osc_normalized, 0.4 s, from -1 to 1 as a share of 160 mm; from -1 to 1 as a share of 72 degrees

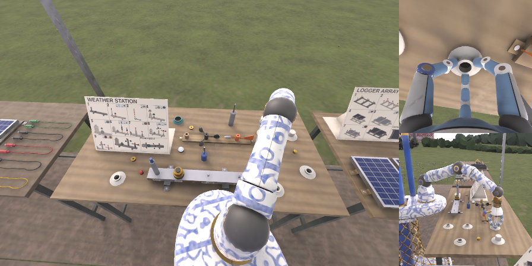R 521 -400 22, 0 0 -100, 48 88 0, 33, tips 0 -26 147, 22 12 147, -19 11 147. Base. Head -14 50. Camera 14 132 754, 62 -16 -77, -25 -97 0

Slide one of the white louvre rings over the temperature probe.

[-0.006, 0.021, 0.119, 0.000, 0.000, 0.000, 0.80, 0.000, 0.082, -0.031, -0.101, -0.057, -0.048, 0.096, -0.054, -0.048, 0.000, 0.000, 0.000, 0.000, 0.000]
